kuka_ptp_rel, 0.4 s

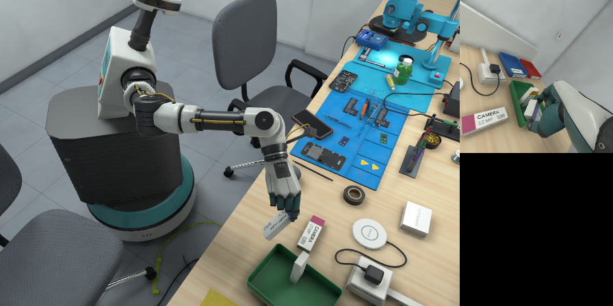R joints 20 119 61 -113 75 -109, 468 -759 139, 2 -33 -94, -5 -94 33, 20, tips 15 21 124, 15 69 125, 6 45 63, -10 42 56, -22 41 51. Torso joints 41. Camera 215 -1191 911, 15 64 -75, 97 -23 -1

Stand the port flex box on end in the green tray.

PTP_REL {A1 2.94, A2 -2.37, A3 -3.03, A4 -4.18, A5 1.46, A6 21.51}
GRIP(5.0)
